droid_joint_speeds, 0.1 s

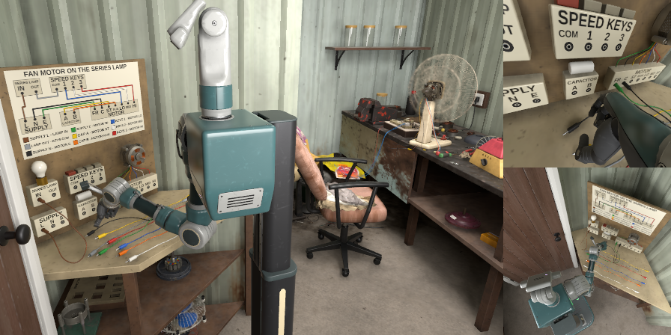R joints -1 5 42 106 -14 -68 65, 397 -527 851, 45 -5 -89, -10 -99 0, 22, tips 17 21 106, 17 72 108, 6 44 74, -10 40 66, -22 39 59. Torso joints 769. Base. Camera 248 788 1520, -31 -88 -35, -94 34 0

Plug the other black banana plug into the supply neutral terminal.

[-0.26, 0.35, -0.19, -0.19, 0.46, 0.17, 0.04, 0.77, 0.000, 0.000, 0.000, 0.000, 0.000, 0.000, 0.000, 0.000, 0.000, 0.000, 0.000, 0.000, 0.000, 0.000, 0.000, 0.004, 0.000, 0.000, 0.00]
